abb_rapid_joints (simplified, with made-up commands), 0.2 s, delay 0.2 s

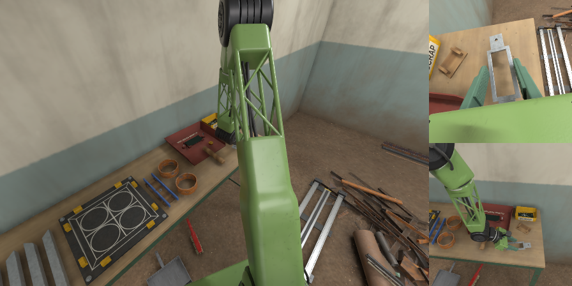R joints 11 40 132 -134 44 -7, 753 -264 868, 47 -61 -64, -79 -61 -1, 49. Torso joints 591. Base. Camera 21 166 1523, 73 -26 -64, -34 -94 0
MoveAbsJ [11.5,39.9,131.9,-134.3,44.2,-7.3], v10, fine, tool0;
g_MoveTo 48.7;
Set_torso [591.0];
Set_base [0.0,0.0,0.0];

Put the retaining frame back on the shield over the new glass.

MoveAbsJ [4.2,38.2,128.0,-117.3,42.9,-16.1], v400, fine, tool0;
g_MoveTo 40.0;
Set_base [0.1,-0.1,0.0];
